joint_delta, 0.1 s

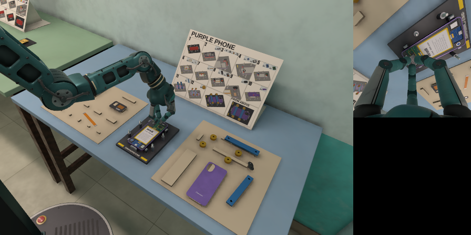R joints -23 21 76 -30 -70 -129, 528 135 72, 0 0 -100, -91 41 0, 9, tips 0 -12 152, 12 7 152, -11 7 153. Torso joints 805. Base. Camera 354 -531 719, 25 69 -68, 96 -29 6

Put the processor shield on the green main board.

R510501475517542477491t500504498i495497498m506497497 B500500500
